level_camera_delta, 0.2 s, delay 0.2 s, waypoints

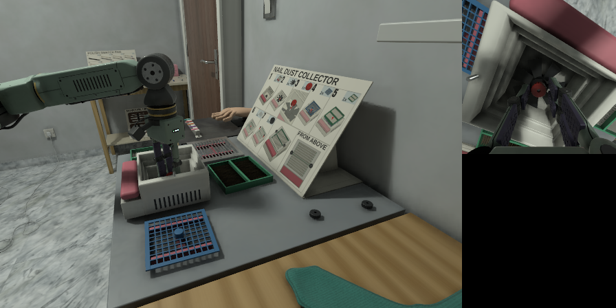R -159 308 553, 0 100 0, -75 0 67, 34. Base. Camera 362, -1 43 90, 100 3 0

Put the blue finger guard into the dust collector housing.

R501467496500499500500 B499500500
